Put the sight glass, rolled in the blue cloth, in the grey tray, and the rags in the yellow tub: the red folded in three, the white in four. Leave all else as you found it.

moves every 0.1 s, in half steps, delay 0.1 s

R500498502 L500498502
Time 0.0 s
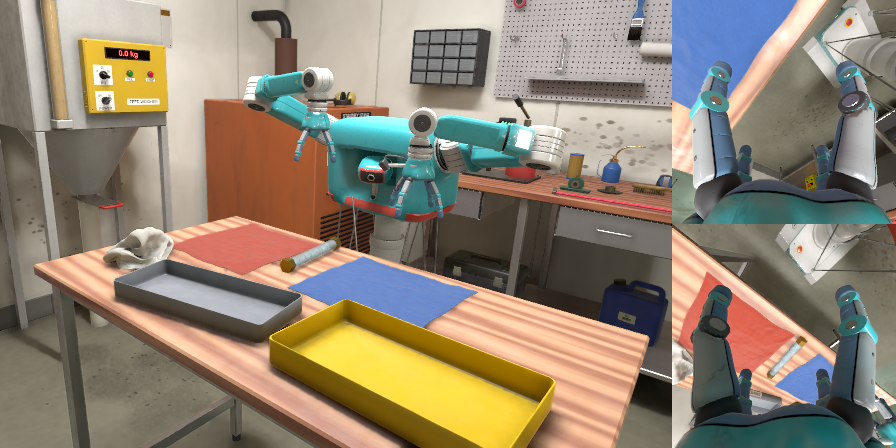C517 R485555610500600500573500431126t500427623i572500623m500572623r428500623e436514662 L552576552500600500427500568126t500573623i573500623m500427623r427500623e623534544

Li502500499r498500499
Li508500496r492500496
Li514500492r486500492
Li519500488r481500488
Li515500491r485500491
Li511500492r489500492
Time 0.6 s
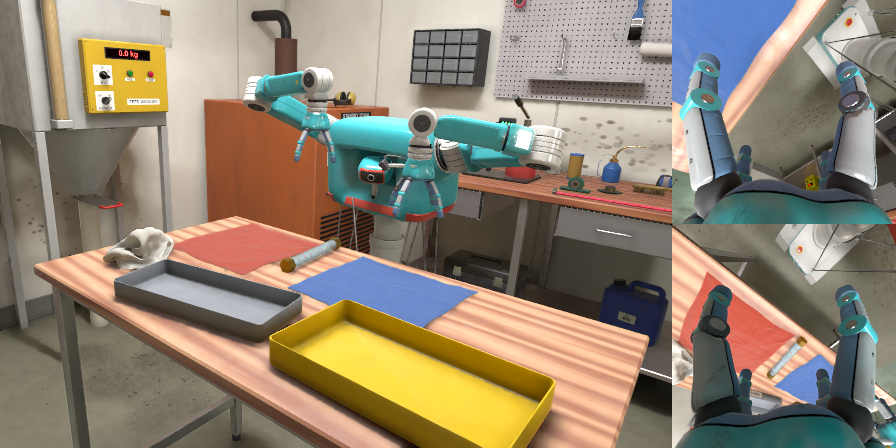C517 R485555610500600501573500431126t500427623i572500623m500572623r428500623e436514662 L552576552500600500427500568126t500573623i585500617m500427623r415500617e623534544

hold
Li503500497r497500497
hold
B500500502
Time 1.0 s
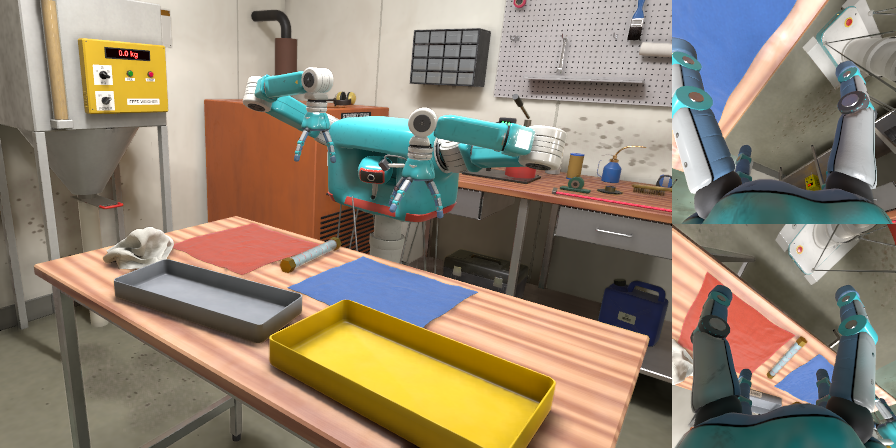C517 R485555610500600501573500431126t500427623i572500623m500572623r428500623e436514662 L552576552500600500427500568126t500573623i595500609m500427623r405500609e623534544

B500500508
B500500516
B500500526
R504496501 L504496501 B500501533
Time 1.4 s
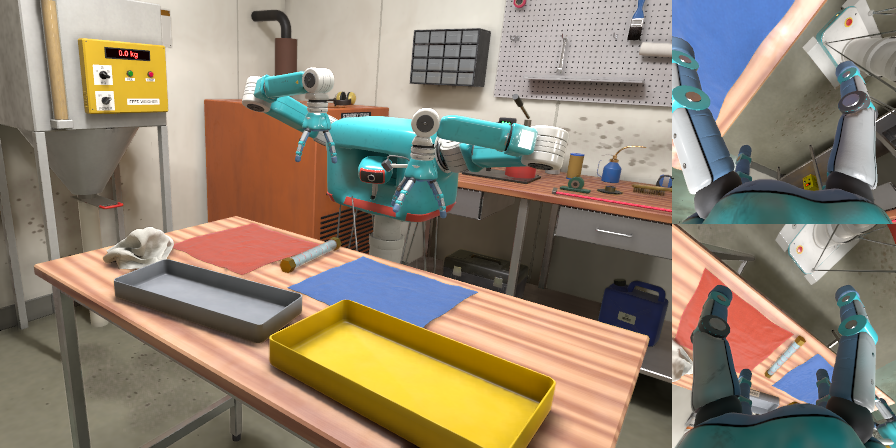C517 R486555609500600501574500433126t500427623i572500623m500572623r428500623e436514660 L555576553500600500425500566126t500573623i596500608m500427623r404500608e625534546

B500502540
L502498500 B500504546
B500505552
R502498500 B500506558
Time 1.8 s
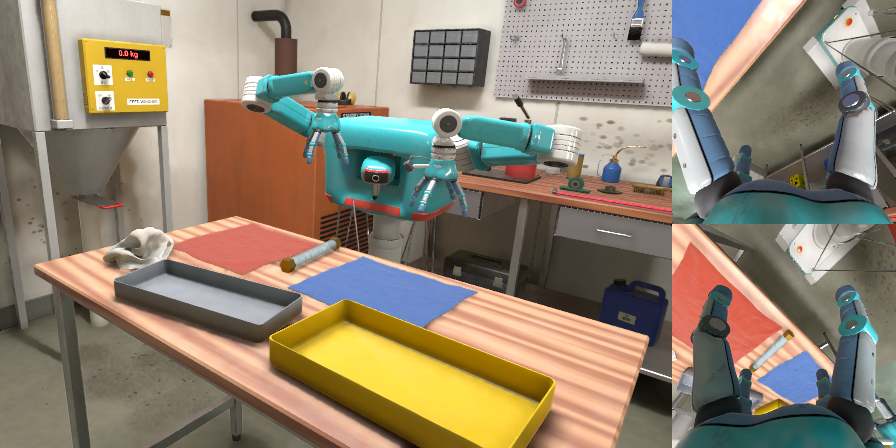C517 R494555602500600500582500443126t500427623i572500623m500572623r428500623e437514648 L569576555500600500417500556126t500573623i596500608m500427623r404500608e638534556

B500508563
L502498500 B500510568
B501512572
B501514575
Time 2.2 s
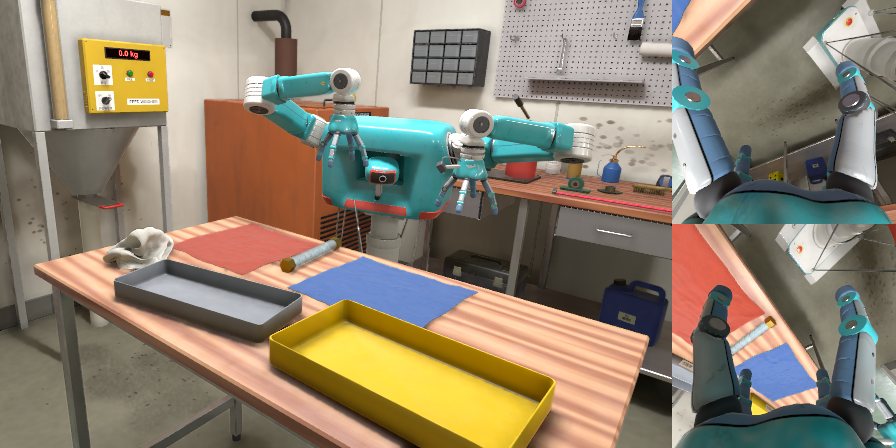C517 R505555595500600500591500457126t500427623i572500623m500572623r428500623e442514628 L587576561500600500409500542126t500573623i596500608m500427623r404500608e657534576

B501517576
B501519578
R502498502 B502522582
L502498500 B504524583
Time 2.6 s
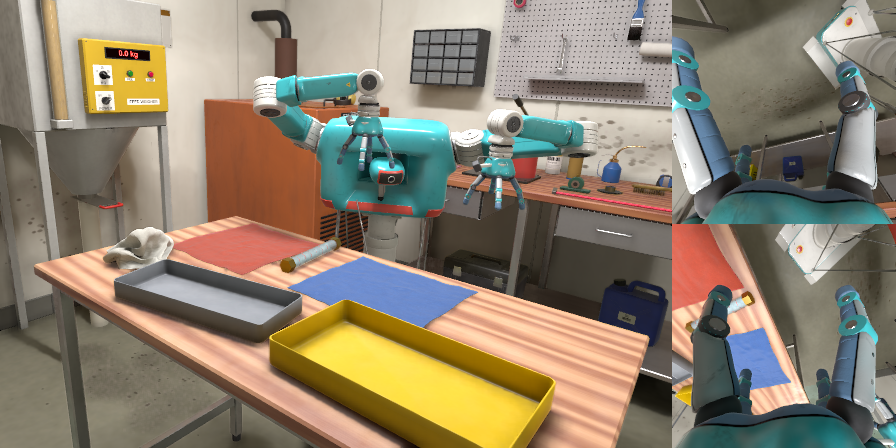C517 R523555587500600500598500482126t500427623i572500623m500572623r428500623e452514606 L611575576500600500401500517126t500573623i596500608m500427623r404500608e674534604

B505527581
B505530567
B504532560
B504534564
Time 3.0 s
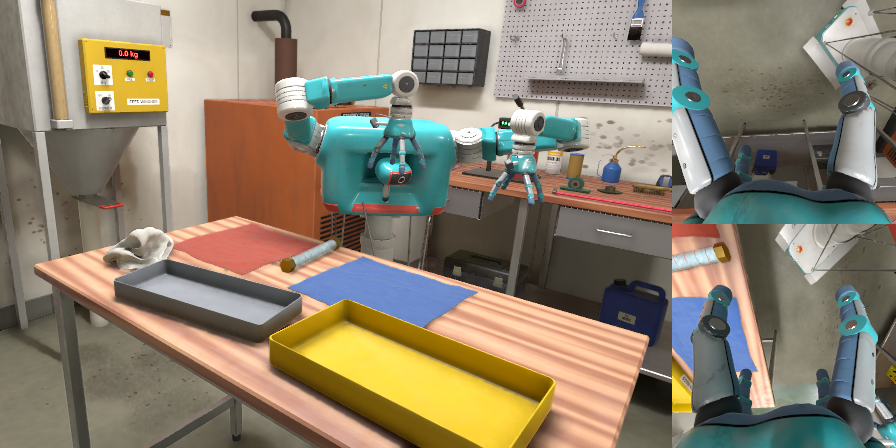C517 R544555583500600500600500508126t500427623i572500623m500572623r428500623e471514583 L632576594500600500400500491126t500573623i596500608m500427623r404500608e685534639

B504537562
B503539553
B503541546
B502544540
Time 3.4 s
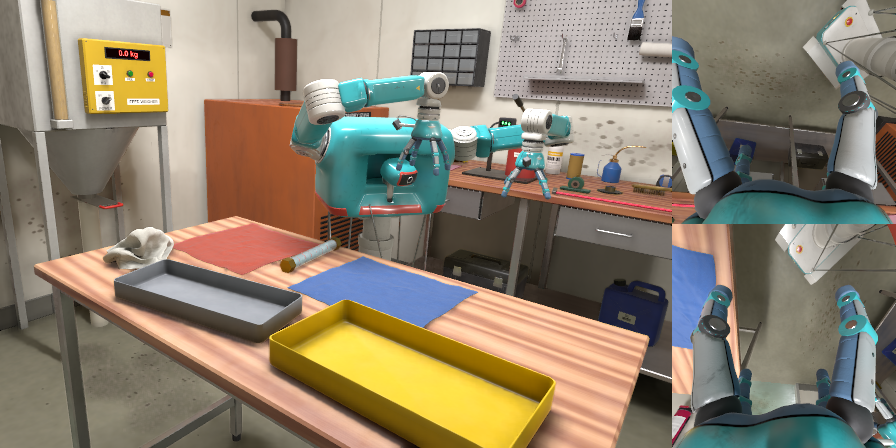C517 R562555583499600500595500531126t500427623i572500623m500572623r428500623e491514566 L645575614500600500405500468126t500573623i596500608m500427623r404500608e686534670

B501545535
B501547529
B500548528
B500550518
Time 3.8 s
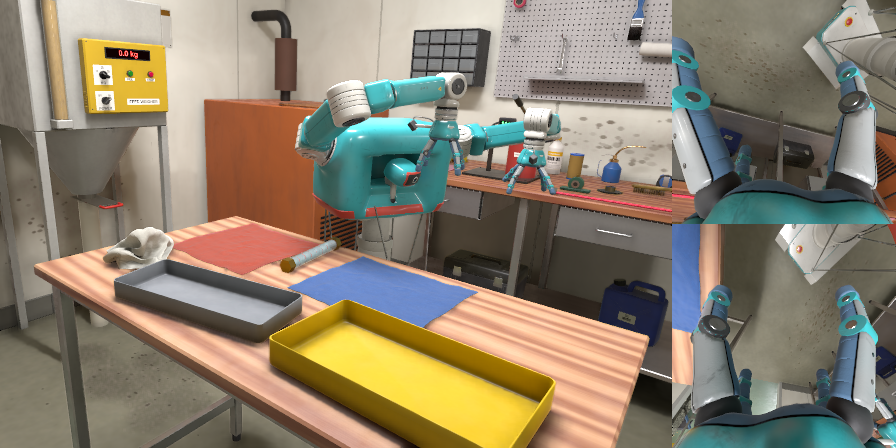C517 R572555584500600500590500543126t500427623i572500623m500572623r428500623e507514557 L651575626500600500410500456126t500573623i596500608m500427623r404500608e683534690

R498498498 B499551514
L498496500 B499552509
B498553500
B500553497
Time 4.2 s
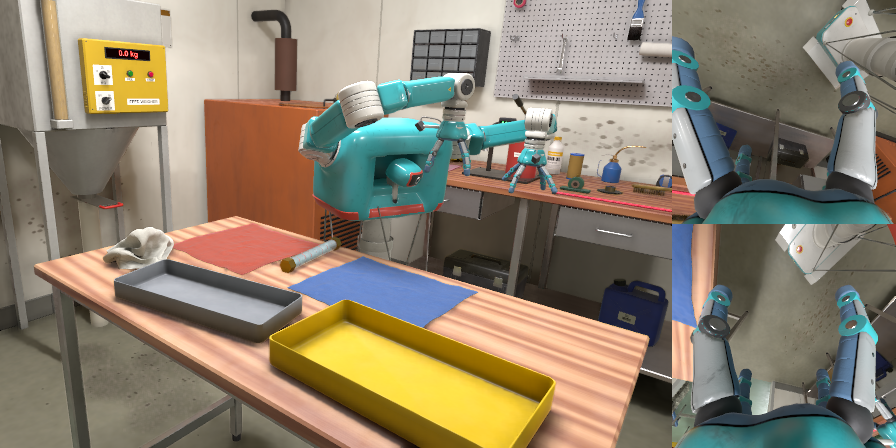C517 R578555584499600500587500549126t500427623i572500623m500572623r428500623e514514553 L653576631500600500413500450126t500573623i596500608m500427623r404500608e682534697

B506553498
B517554489
B528553482
B537552479
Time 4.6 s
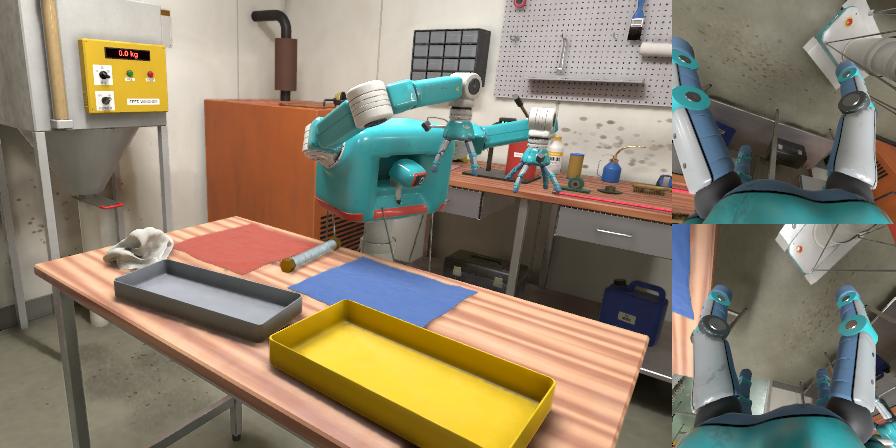C517 R583555581500600500586500552126t500427623i572500623m500572623r428500623e520514548 L657575630500600499415500447126t500573623i596500608m500427623r404500608e683534697

R500498498 B546551478
B553550477
B559549477
B562548477
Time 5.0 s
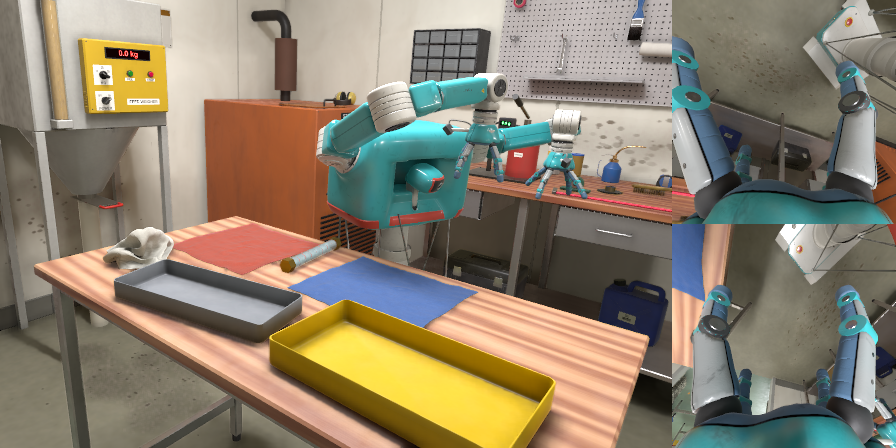C517 R593555565500600500585500552126t500427623i572500623m500572623r428500623e531514531 L667575614500600499415500447126t500573623i596500608m500427623r404500608e693534680

B565547477
B565546476
L498498500 B563544476
B559543476
